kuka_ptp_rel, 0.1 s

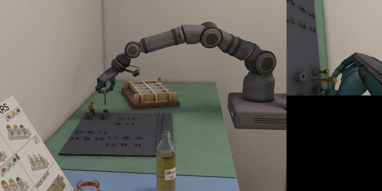R joints -22 56 -18 52 17 32 -36, 705 139 958, 21 -31 -93, 82 57 0, 4, tips 15 27 90, 15 49 92, 5 38 53. Torso joints 550. Base. Camera 368 1724 1370, 11 -96 -25, -99 -11 -1

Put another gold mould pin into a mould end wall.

PTP_REL {A1 0.67, A2 -3.84, A3 -0.16, A4 5.70, A5 -0.04, A6 -1.82, A7 -0.82}
GRIP(0.3)
